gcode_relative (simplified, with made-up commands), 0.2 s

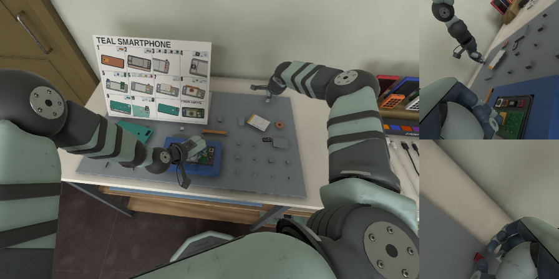R 624 -462 17, 1 -1 -100, 80 -60 1, 6, tips 15 26 91, 15 53 91, 5 37 62, -8 34 55. L 420 -94 56, 14 -27 -95, -45 84 -31, 0, tips 17 -37 67, 15 -38 104, 5 -36 62, -8 -33 56. Base. Head -18 57. Camera 116 -21 630, 51 -16 -84, -31 -95 0

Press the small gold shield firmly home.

T1 G91 G1 X0.4 Y-0.4 Z-0.5 A0.0 B0.0 C0.0 S5.4
T2 G91 G1 X0.6 Y-0.6 Z9.8 A0.0 B0.0 C0.0 S0.1
T2 M100 (index) -0.9 -1.5 0.5
